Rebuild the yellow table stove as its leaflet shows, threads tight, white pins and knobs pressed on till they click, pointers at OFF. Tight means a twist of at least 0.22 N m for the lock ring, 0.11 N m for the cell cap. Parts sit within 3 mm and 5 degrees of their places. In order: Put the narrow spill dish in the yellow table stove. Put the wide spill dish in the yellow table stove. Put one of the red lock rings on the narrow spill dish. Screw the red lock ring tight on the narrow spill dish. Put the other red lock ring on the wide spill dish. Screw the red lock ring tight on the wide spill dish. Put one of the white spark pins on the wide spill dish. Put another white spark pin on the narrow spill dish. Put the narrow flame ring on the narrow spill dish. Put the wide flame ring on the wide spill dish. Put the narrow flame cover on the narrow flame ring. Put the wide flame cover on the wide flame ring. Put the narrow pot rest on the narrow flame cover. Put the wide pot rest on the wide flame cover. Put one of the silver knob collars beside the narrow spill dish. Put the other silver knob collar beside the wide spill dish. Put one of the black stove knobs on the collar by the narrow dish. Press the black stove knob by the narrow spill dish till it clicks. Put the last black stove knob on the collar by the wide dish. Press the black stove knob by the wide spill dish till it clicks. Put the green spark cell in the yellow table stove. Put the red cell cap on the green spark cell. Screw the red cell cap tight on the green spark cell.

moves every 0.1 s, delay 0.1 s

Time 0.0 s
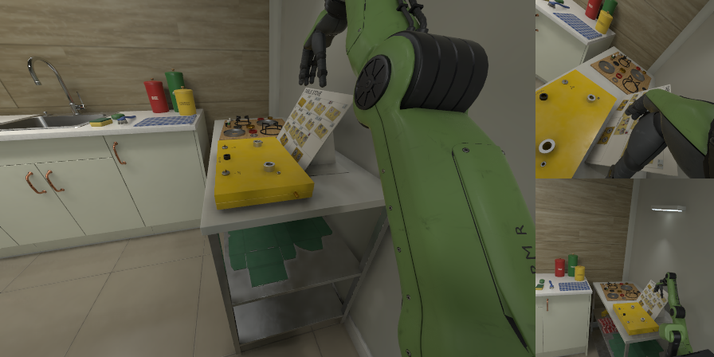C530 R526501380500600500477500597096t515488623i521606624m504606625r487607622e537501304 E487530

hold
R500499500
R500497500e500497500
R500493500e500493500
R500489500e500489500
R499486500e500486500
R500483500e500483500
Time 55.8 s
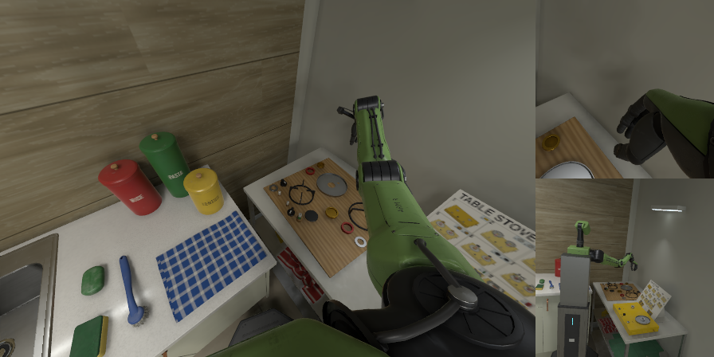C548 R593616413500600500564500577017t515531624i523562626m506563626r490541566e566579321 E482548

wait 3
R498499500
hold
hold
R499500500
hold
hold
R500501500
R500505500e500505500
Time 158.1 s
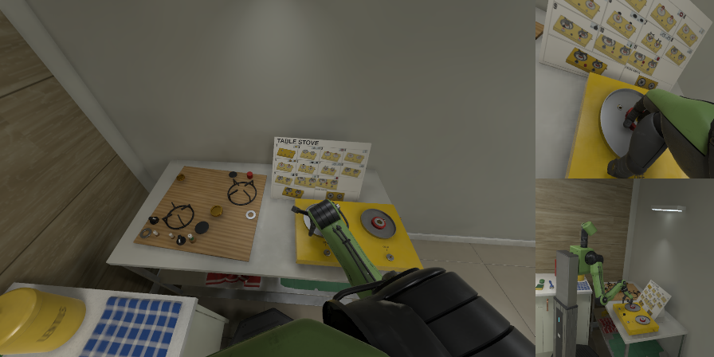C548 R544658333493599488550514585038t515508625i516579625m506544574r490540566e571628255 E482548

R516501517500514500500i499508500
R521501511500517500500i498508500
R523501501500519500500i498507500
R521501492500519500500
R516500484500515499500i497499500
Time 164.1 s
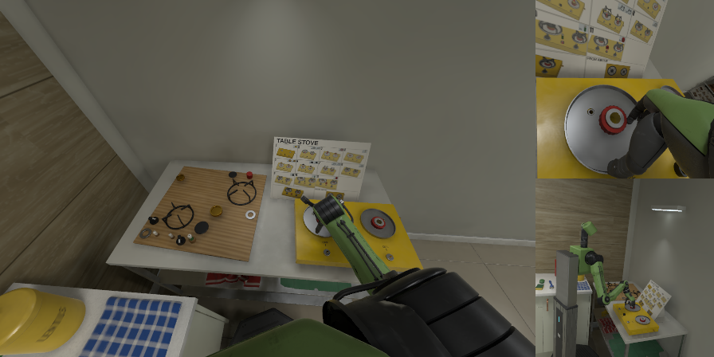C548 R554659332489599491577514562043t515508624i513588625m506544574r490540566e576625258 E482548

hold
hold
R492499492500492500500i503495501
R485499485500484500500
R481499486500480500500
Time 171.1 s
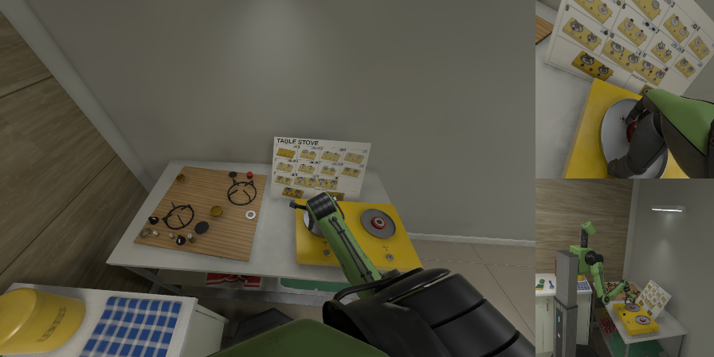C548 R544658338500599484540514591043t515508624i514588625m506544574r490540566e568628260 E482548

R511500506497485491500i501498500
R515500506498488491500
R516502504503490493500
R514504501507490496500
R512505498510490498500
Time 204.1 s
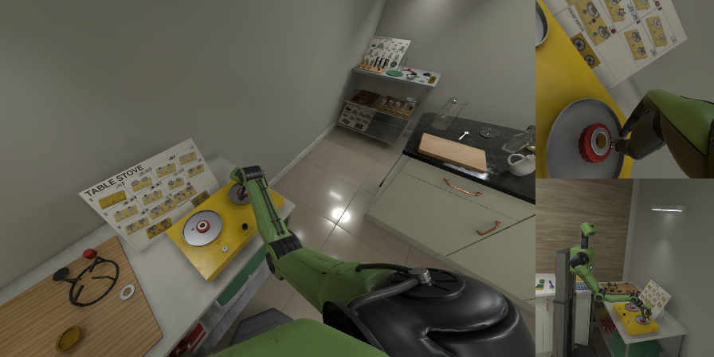C548 R469657384517592534419494558000t515537625i516558626m507545564r490542557e510619289 E482548

R500503500
R500504499
R500504500
R500505500
R500505500t502507498i502492497
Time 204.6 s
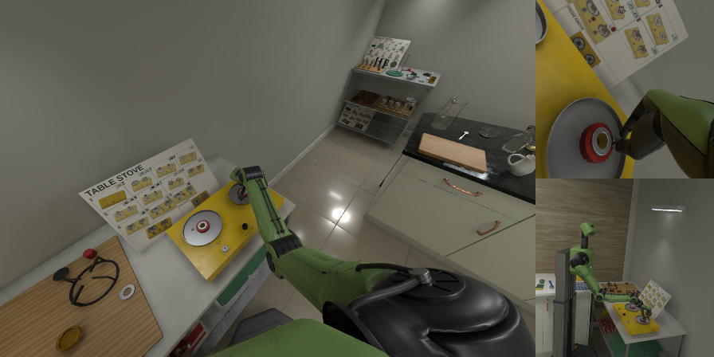C548 R469658384517593533419494558000t515537624i516558626m507545564r490542557e510619290 E482548

R501505500500500500500t502509497i502490496
Rt503510497i502489496m500500499r500501499
Rt502512496i501488496
Rt503513496i502487495
Rt503519493i503481492
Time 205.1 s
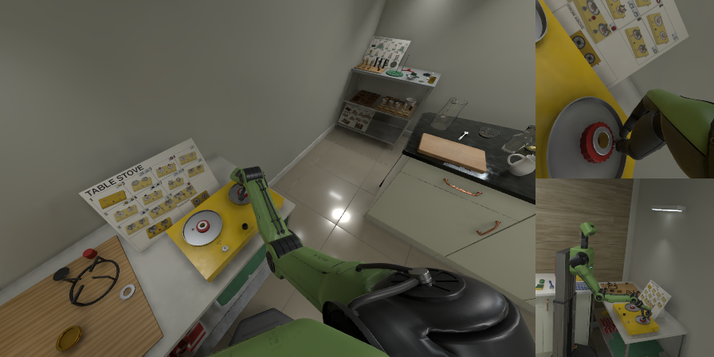C548 R469658384517593534419494558000t515538624i516557625m507545564r490543556e511619290 E482548

R501506500t504520492i504480491
R502507500m500500499
R502508500499501500500t504520492
R501509501
R501508501t503513495i499488495
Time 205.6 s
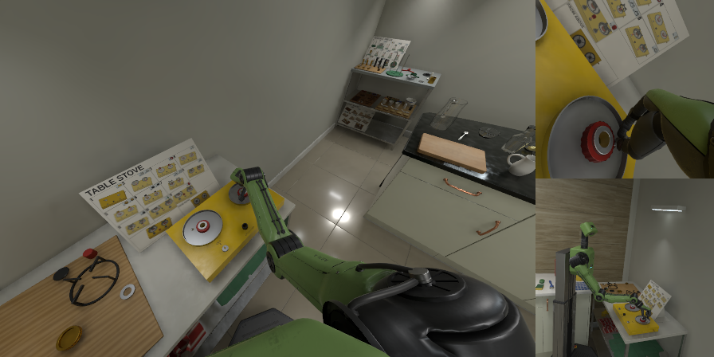C548 R469659384517593533419494559000t515543622i521552623m507545563r490543556e511619290 E482548

R502507502t502507498i497493498m500500501
R502509503t501493502i495505502m499499512r500497510
R503510504t502493502i497502502
R504509504i499500501
R502507502i500498501
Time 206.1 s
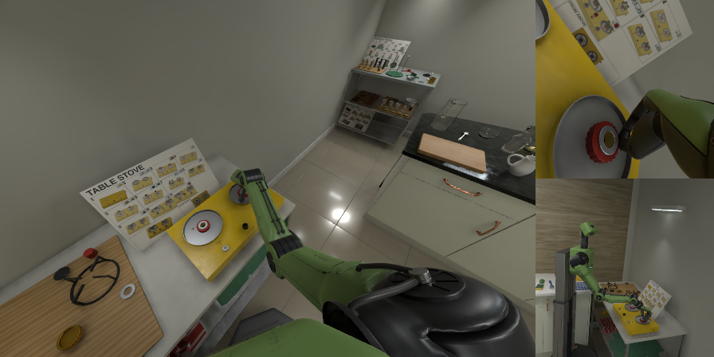C548 R470661385518593533420494559000t513541623i516554625m506543572r490540563e511619290 E482548

Rt502506498i501496498m500500499r500500499
Rm500500497r500500498
Rr500500497
R501507499t501505499i501495498m500500497
Rr500501498
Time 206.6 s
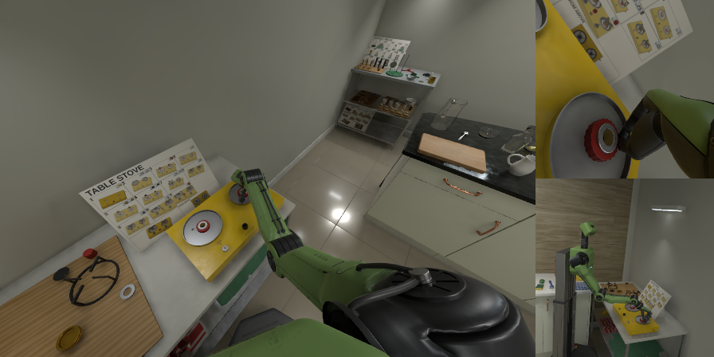C548 R470661385517592534420493559000t514541623i517553625m506544572r490540564e511619290 E482548

R502509499m500500498
R502511499
R502512499
R503514499
R503516500498501499500
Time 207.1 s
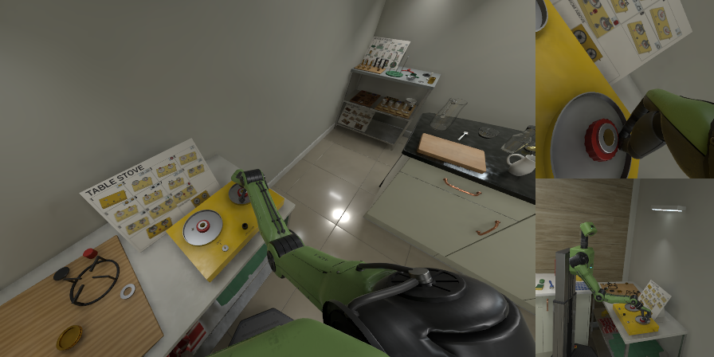C548 R470662386517592535420493559000t514541623i517553625m506544570r490541562e511619291 E482548

R503517500
R503519500
R504520500
hold
hold
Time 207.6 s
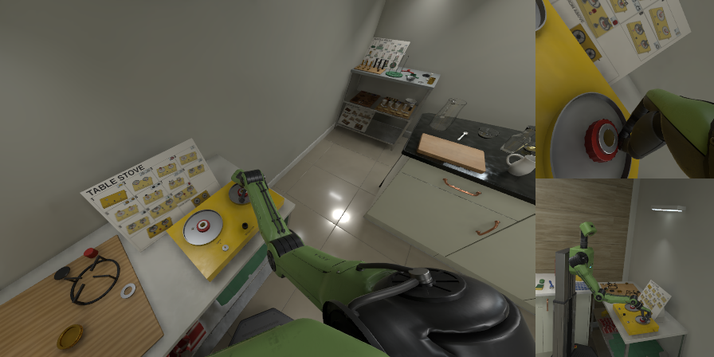C548 R469662387517592535420492560000t514541623i517552624m506544570r490541562e511619292 E482548

R503513500t501502499i500498499
R503507500t500501500i500501500
R502503501498500499500t500498500i500501500
R502499501t500496500i500502500
R502494501497502501500t500495500i500504500
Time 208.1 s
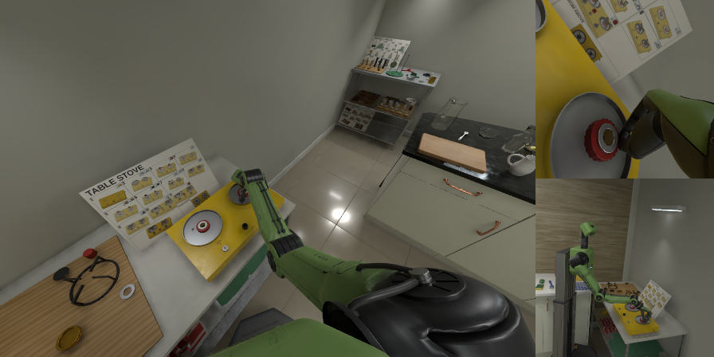C548 R470661385517593534420493560000t514541623i517553624m506544570r490541562e511619290 E482548

R501488502495504502500t500492501i499507500m500500501r500500501
R500483502493506504500t501493501i499509501m500500502r500499502
R500480501493507504500t501494501m500499503r500499503
R500479501494506504500m500500503
R500481501496504503500i499501500r500500502
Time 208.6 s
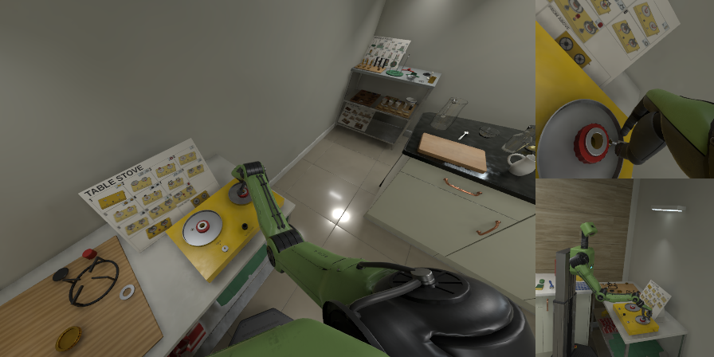C548 R470655385515596524425495566006t515532624i516562625m506544572r490540564e511617293 E482548

R500488501
Rt500499500m500500501
hold
R500500500500500500500
R501500500
R508501500502503502500
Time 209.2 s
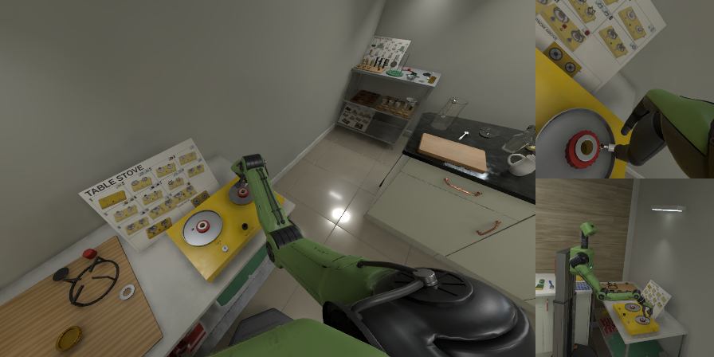C548 R470650385514597520428496569008t515530624i515563625m506544574r490540566e510615294 E482548

R517503500504506503500
R527505499506509504500
R534505499508510505500
R542506496510512506500
R549505495511513506500
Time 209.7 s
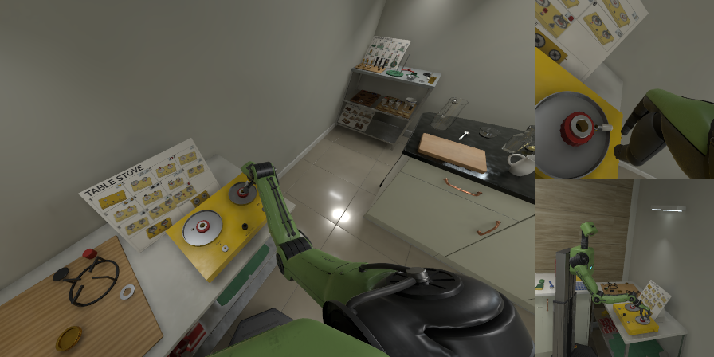C548 R482652385511595528439484577008t515530624i515563625m506544574r490540566e517621289 E482548

R552504493511512505500
R554503492511511505500
R554502490511510505500
R554501489511509505500
R553500488510507504500
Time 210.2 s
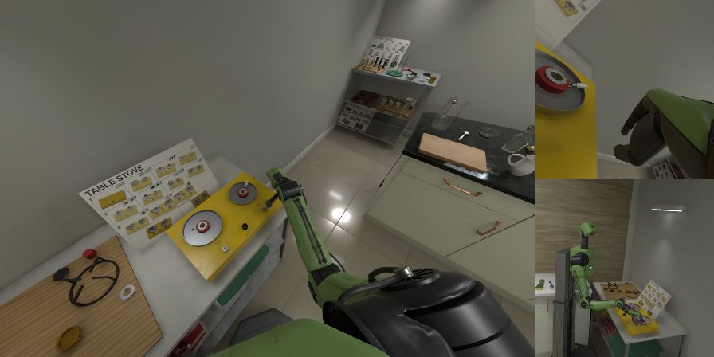C548 R508653382508589544458463583008t515530624i515563625m506544574r490540566e538630274 E482548

R554499486510505504500
R553498484510503505500
R554498483509500506500
R553499483507498506500
R552499483505496506500
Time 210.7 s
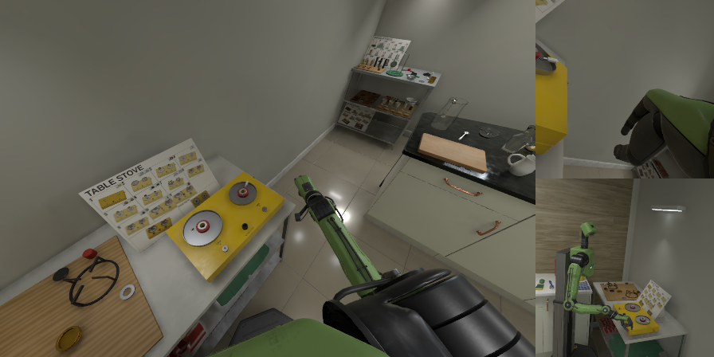C548 R536652374503581558466446577008t515530624i515563625m506544574r490540566e568628261 E482548

R551501483502494508500
R552502483499492509500
R552503484495491509500
R551502486493492508500
R551501487490493508500
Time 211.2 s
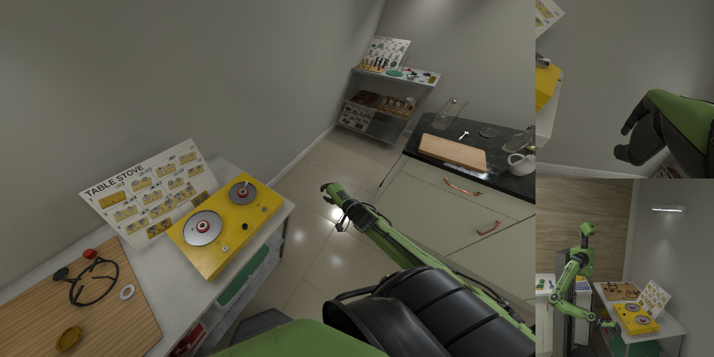C548 R561653365483581556465442573008t515530624i515563625m506544574r490540566e600606256 E482548

R552499488489494509500
R553495488488495509500
R552492489487496508500
R551489489487498508500
R550487488486499508500
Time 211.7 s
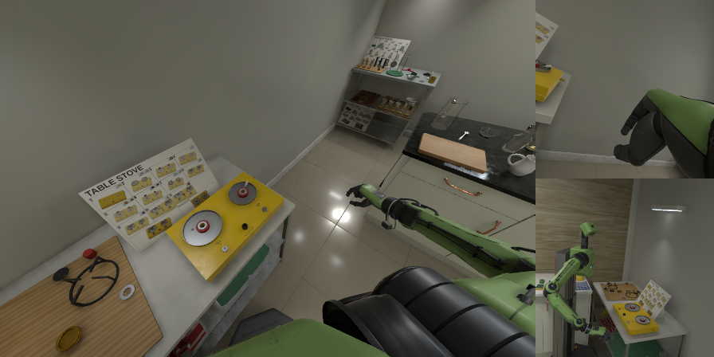C548 R588651359466587536465453581008t515530624i515563625m506544574r490540566e614583262 E482548

R549484488486500507500
R548481487487501507500
R547480485487503507500
R546478482487504508500
R543476480487504508500
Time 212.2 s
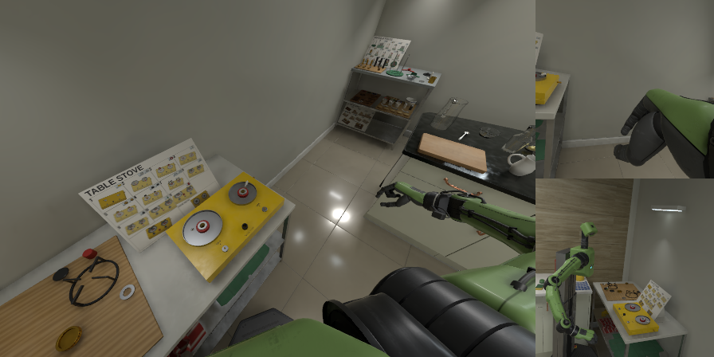C548 R613642351455588516473469591008t515530624i515563625m506544574r490540566e617569268 E482548

R540475478487505507500
R535477477488505507500
R530480477490505506500
R524483479492504505500
R517487483494503504500
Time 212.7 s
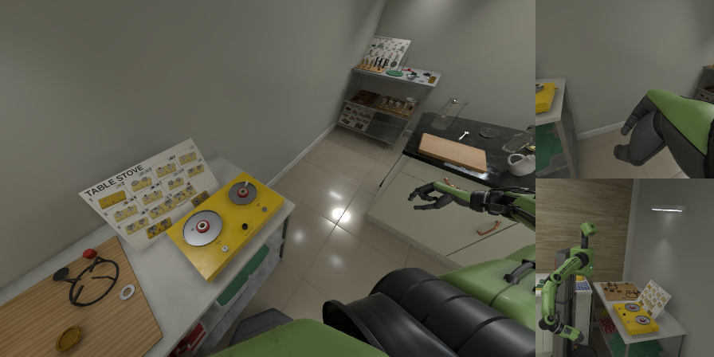C548 R632630339445583503484486598008t515530624i515563625m506544574r490540566e618564271 E482548

R509492490496502503500
hold
hold
hold
hold
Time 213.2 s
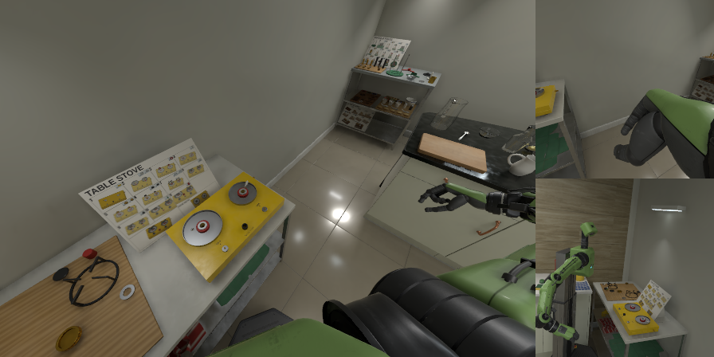C548 R635627336442581500487490599008t515530624i515563625m506544574r490540566e618563271 E482548

R500500499
B500500504
B500500513
B500500525
R498500502 B500500536
B500500545
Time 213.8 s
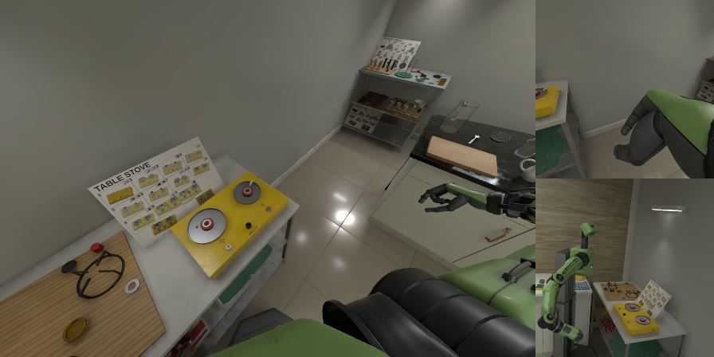C548 R635627336442581501486490599008t515530624i515563625m506544574r490540566e618563270 E482548

B500500553
R499499501 B500500561
B500500568
B500500574
B500500579
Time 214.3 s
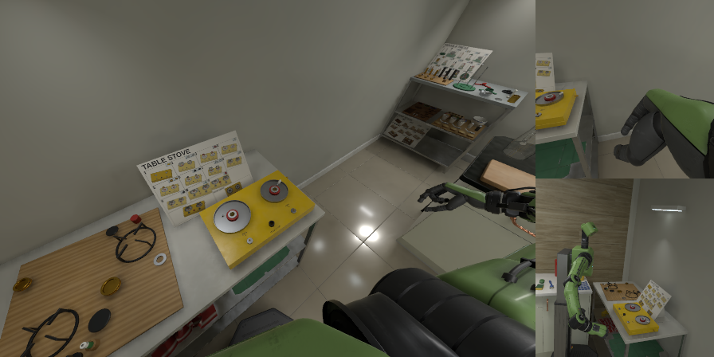C548 R635627336442581500486490599008t515530624i515563625m506544574r490540566e617563272 E482548

R498500500 B500500582
R499500500 B500500584
R499500500 B500500585
B500500585
B500500584
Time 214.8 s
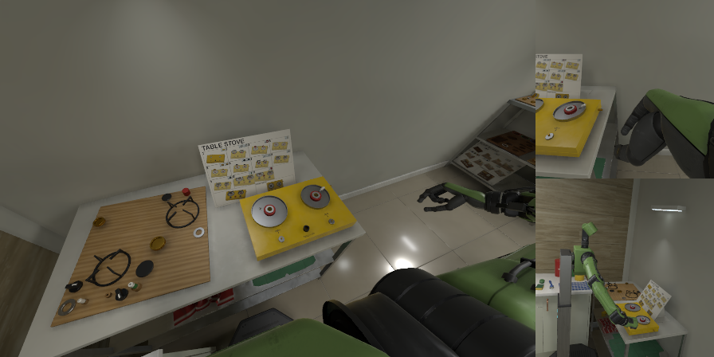C548 R634627336442581500486490599008t515530624i515563625m506544574r490540566e619563268 E482548

B500500581
B500500576
B500500570
B500500564
B500500557
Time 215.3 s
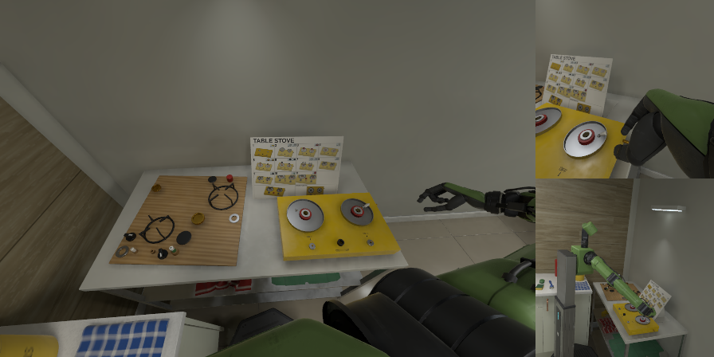C548 R634627336442581500486490599008t515530624i515563625m506544574r490540566e619563269 E482548

R501500499 B500500548
B500500539
B500500529
R501499498 B500500519
hold
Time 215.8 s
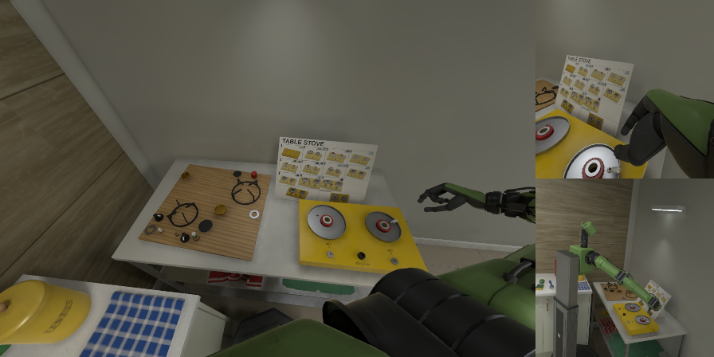C548 R635627336442581500486490599008t515530624i515563625m506544574r490540566e618563271 E482548

hold
R501500499
hold
hold
hold
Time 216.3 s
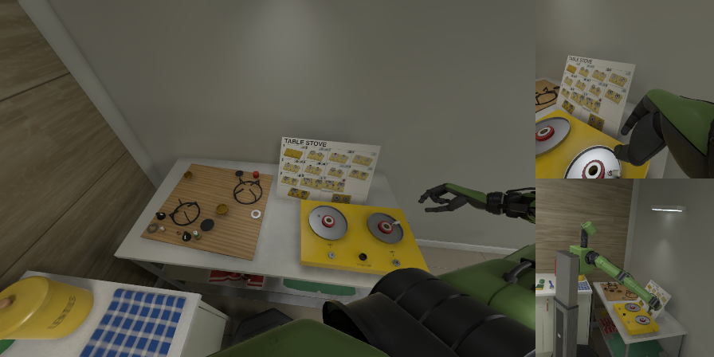C548 R635627336442581501487490599008t515530624i515563625m506544574r490540566e618563271 E482548

R500501500
R500507500e500507500
R500515500e500515500
R500522500e500522500
R500527501e500524499
R500530500e500525498
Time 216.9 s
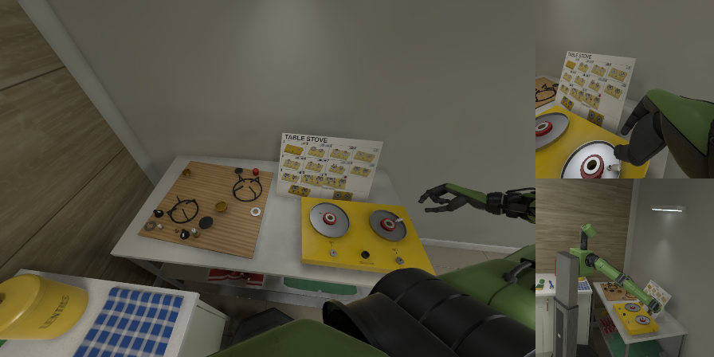C548 R635628335442581500486490599008t515530624i515563625m506544574r490540566e618562271 E482548

R500527500e500524499
R501524500e500523500
R501523501e500523500
R501523501e500523500
R500520501e500522501
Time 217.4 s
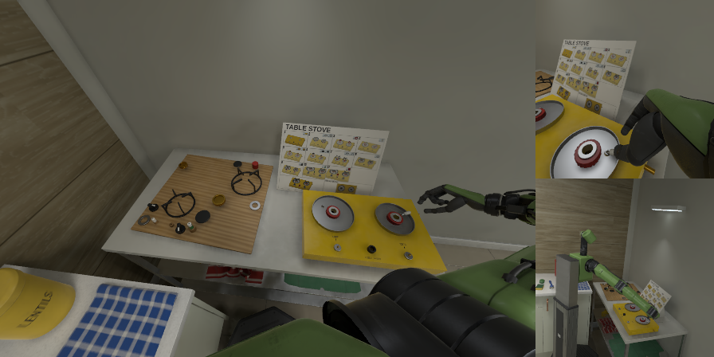C548 R635629335442582501487490599008t515530624i515563625m506544574r490540566e618563271 E482548

R500513500e500517502
R500505500
hold
hold
hold
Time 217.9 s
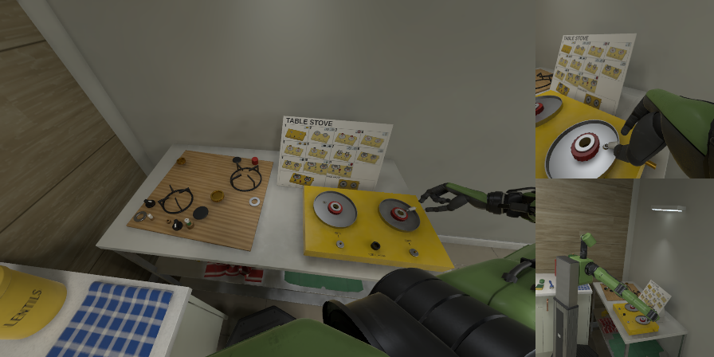C548 R635627336442581500486490599008t515530624i515563625m506544574r490540566e618563271 E482548

R500501500
R499502500
R496505501
R494509502
R493511502
R493511502500501500500
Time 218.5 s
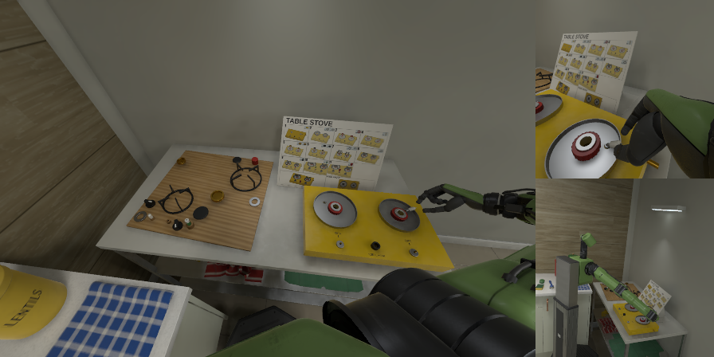C548 R634629336442581501487490599008t515530624i515563625m506544574r490540566e618564271 E482548

R494510502
R494508502501501499500
R495507500
R496506500500501500500
R497506500
